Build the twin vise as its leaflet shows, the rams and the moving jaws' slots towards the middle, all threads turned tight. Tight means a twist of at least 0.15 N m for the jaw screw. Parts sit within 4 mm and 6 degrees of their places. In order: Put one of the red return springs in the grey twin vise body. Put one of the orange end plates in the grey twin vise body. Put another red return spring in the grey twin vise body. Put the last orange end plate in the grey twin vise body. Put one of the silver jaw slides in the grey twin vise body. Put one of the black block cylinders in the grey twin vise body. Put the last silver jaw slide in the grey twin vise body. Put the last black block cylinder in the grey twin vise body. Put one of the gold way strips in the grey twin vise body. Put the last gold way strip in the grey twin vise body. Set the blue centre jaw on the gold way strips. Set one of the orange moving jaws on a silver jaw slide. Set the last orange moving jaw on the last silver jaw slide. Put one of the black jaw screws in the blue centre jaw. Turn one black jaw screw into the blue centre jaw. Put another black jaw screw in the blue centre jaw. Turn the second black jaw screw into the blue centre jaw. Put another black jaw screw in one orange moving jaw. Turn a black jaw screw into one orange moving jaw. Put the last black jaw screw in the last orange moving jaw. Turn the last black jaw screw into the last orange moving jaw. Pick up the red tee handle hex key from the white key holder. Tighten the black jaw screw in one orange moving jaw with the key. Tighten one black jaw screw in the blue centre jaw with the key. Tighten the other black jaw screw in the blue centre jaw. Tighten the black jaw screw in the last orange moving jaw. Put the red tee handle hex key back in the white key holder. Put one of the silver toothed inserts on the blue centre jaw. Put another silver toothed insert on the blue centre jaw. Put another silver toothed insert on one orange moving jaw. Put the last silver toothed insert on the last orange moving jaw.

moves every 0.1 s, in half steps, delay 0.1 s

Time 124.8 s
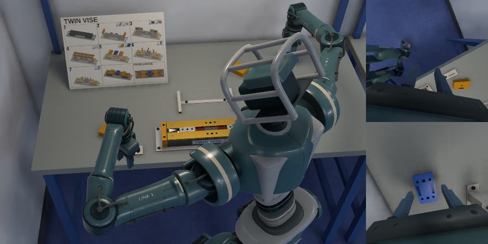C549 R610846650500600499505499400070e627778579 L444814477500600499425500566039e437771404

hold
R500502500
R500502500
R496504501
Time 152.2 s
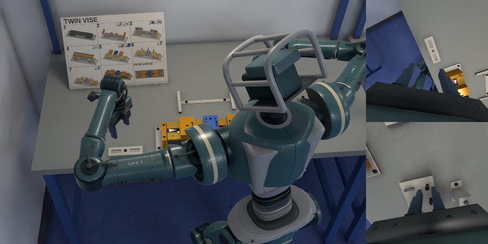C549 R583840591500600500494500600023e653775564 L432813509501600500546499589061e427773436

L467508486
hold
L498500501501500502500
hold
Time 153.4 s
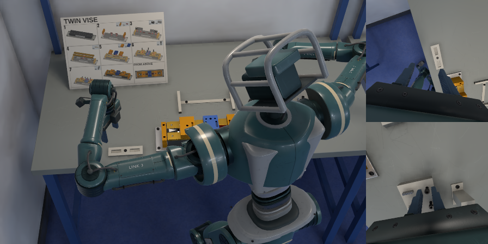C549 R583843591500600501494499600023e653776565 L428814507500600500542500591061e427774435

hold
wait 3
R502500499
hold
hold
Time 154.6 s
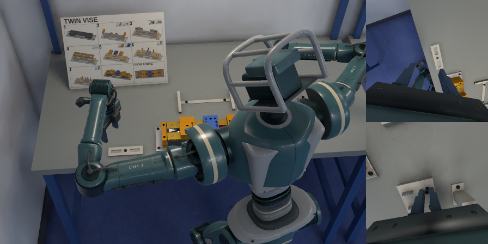C549 R583844591499600501494499600013e653776564 L428814507500600500542500591061e427774435

hold
hold
R500484500
R500454500500498500500
R480436489500474500500
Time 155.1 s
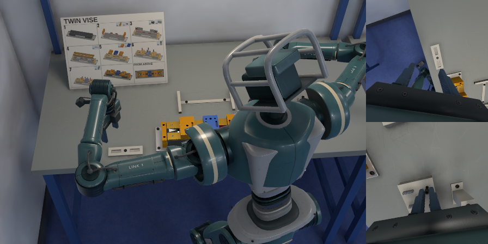C549 R583839591499600501493499600012e654775564 L428814508500600500542500591061e427774435

R449442466498436501500
R427458453499410498500
R424474450500400500500
R426484450498398501500
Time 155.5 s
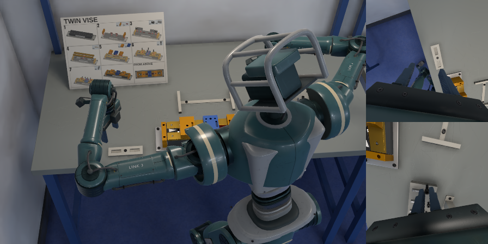C549 R570829582499600500438499579012e645772570 L428814507500600500542500591061e427774435

R431490452498400501500
R434490456500400500500e436488526
R437490457501400502500e437486521
R438488457501400502500
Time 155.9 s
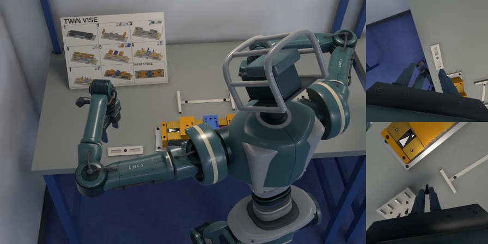C549 R555827572499600500401499514012e631770575 L428814507500600500542500591061e427774435

R439488459498400501500 L500500500
R439490459498400501500
R437490459501400502500
R435488458501400502500
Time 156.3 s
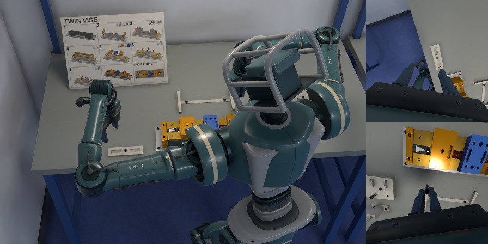C549 R542825563499600500418499442012e616770579 L428814508500600500542500591061e427774435

R434488454500400500500e420490503
R429488451500398500500
R424488448501398502500
R427494451501410502500
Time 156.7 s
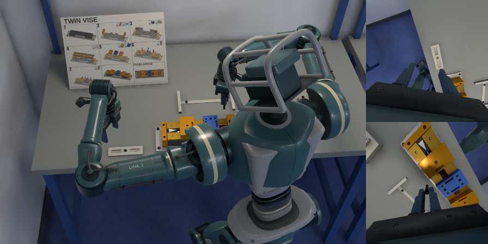C549 R526822552500600500481499402012e597769578 L428814507500600500542500591061e427774435

R441506460501430502500
R462514473501456502500
R482512488501482502500
hold
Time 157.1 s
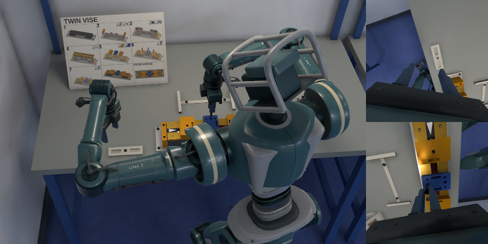C549 R517824546499600500517500401012e587770576 L428814507500600500542500591061e427774435

R501502502
R501502502500500500500
hold
hold
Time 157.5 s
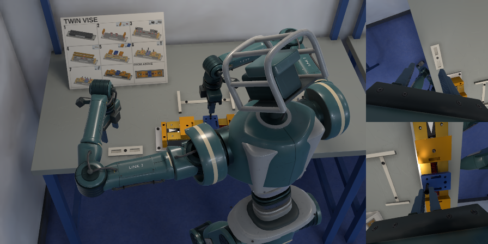C549 R517824546499600500517500401012e587770576 L428814507500600500542500591061e427774435

R501500498
R499502498498500501500
R499506498
R499508498
R499510498
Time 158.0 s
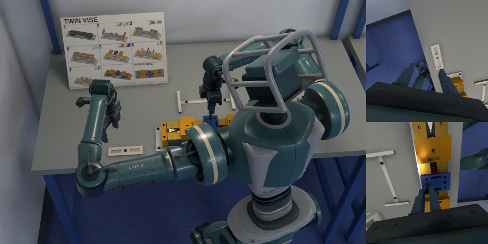C549 R517825546499600499517499401012e587771576 L428814507500600500542500591061e427774435

R500512500
R500512500
R500512500
R500512500
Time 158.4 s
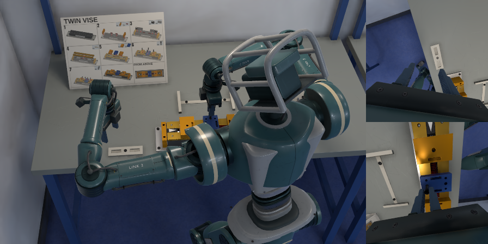C549 R517828545499600499517499401012e587773577 L428814507500600500542500591061e427774435

R500512500
R500510500
R502510499
R501512498
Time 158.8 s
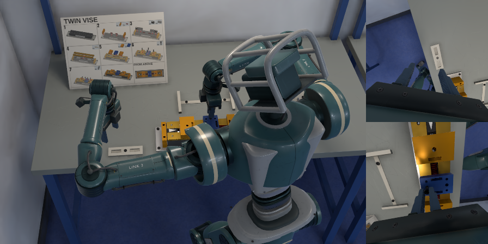C549 R517830545499600499517499401012e587774577 L428814507500600500542500591061e427774435

R500512500
R500512500
R500510500
R500510500
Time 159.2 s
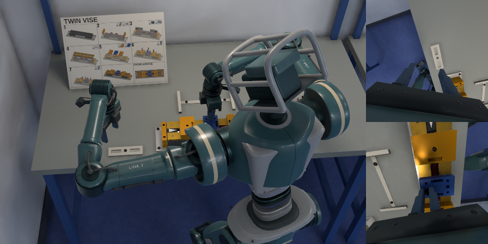C549 R517833545499600499517499401012e587775577 L428814507500600500542500591061e427774435

R500510500
hold
hold
R500508500499548498500
R500508500499598498500
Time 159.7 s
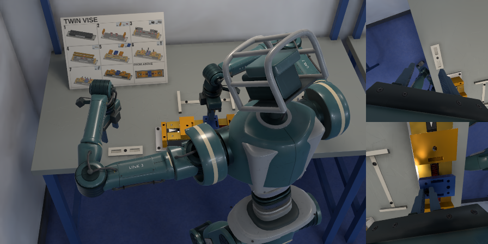C549 R517834545499600499513499401012e587776577 L428814507500600500542500591061e427774435

R500506500499616498500e500494500
R500506500498618499500
R500506500498618499500
R500506500499620498500
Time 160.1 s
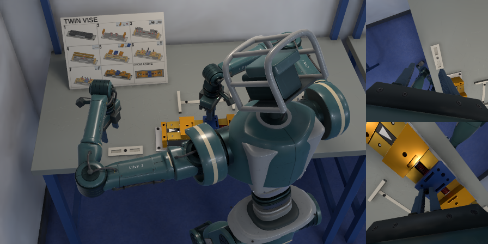C549 R517834545499600499433499425012e586775577 L428814507500600500542500591061e427774435

R500506500499620498500
R500506500500620500500
R500506500498618501500
R500506500498620499500
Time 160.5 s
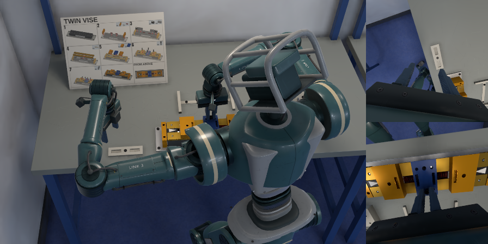C549 R517834545499600500400499504012e587775577 L428814507500600500542500591061e427774435

R500504500499620498500
R500504500499618498500
R500504500499618498500e500494500
R500504500499620498500
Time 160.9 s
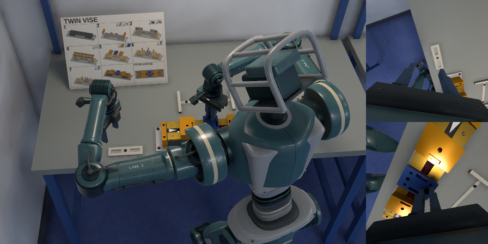C549 R517834545499600499440500580012e586774577 L428814507500600500542500591061e427774435

R500504500499620498500
R500504500500618500500
R500502500500620500500
R500502500498620499500
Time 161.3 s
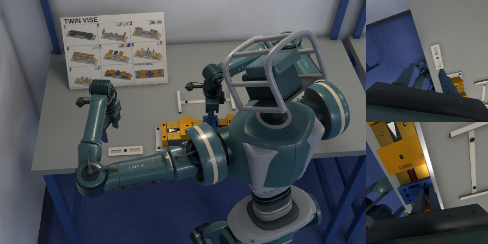C549 R517834545499600500523501597012e587774577 L428814507500600500542500591061e427774435

R500502500498620499500
R500502500499618498500e500492500
R500502500499618498500
R500502500499618498500
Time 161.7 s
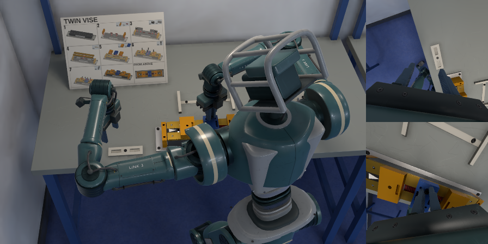C549 R517834545499600499585502552012e587773577 L428814507500600500542500591061e427774435

R500502500499618498500
R500502500499618498500
R500500500499618498500
R500500500499610498500
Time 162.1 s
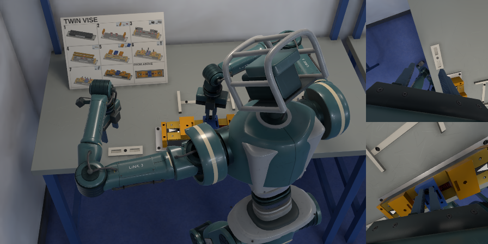C549 R517834545499600499590501457012e586773576 L428814507500600500542500591061e427774435

R500500500499568498500
hold
R500500500500504500500
hold
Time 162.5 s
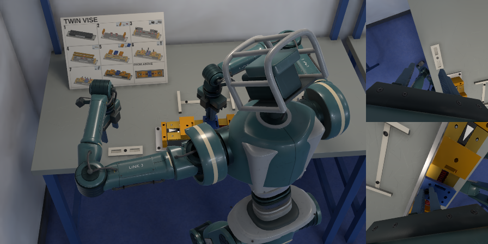C549 R517834545499600499566500425012e586772576 L428814507500600500542500591061e427774435

hold
R500500500500450500510
R500500500500400500506
R500500500501382502500
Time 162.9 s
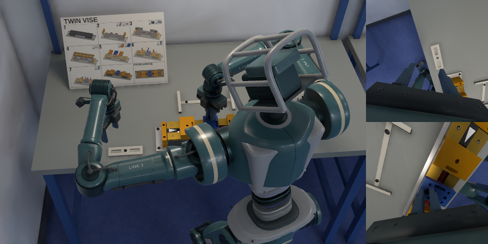C549 R517834545499600499582500443021e586773576 L428814507500600500542500591061e427774435

R500500500501380502500
R500500500501380502500
R500500500500380500500
R500500500500380500500e500496500
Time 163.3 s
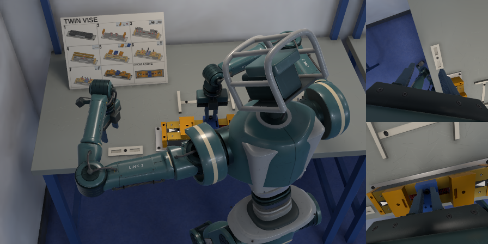C549 R517834545499600499596501529018e586774577 L428814507500600500542500591061e427774435

R500500500501380502500
R500500500501382502500
R500500500501380502500
R500500500501380502500
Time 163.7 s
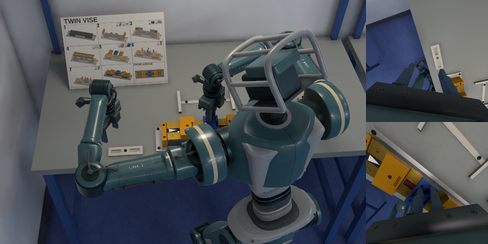C549 R517834545499600499538501593018e586774577 L428814507500600500542500591061e427774435

R500500500501380502500
R500500500501380502500
R500500500501380502500
R500500500500380500500
